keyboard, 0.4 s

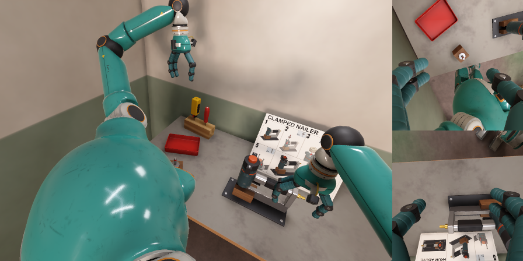R 326 469 296, 0 100 0, -88 0 48, 92, tips 0 -55 145, 12 54 147, -12 54 147. L -31 292 744, 10 98 -14, 70 -17 -69, 82, tips 0 50 146, 12 -49 147, -12 -49 147. Base. Camera 754, 5 61 79, 100 -8 0

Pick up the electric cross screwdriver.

L> d26 f28 w47 k7 q20
